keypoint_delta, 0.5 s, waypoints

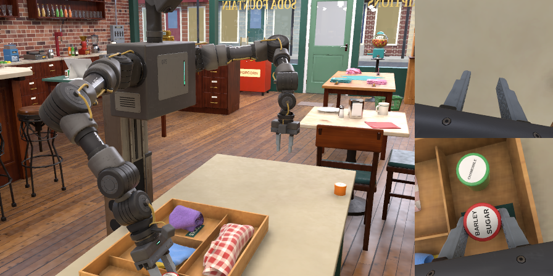R -96 615 886, 42 89 -17, -38 0 -93, 46. L 323 505 1663, 0 100 0, 88 0 -47, 40. Base. Camera 657, 0 26 96, 100 0 0

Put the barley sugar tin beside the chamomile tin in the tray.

R500508501498501495502500504 L500500500 B500500500
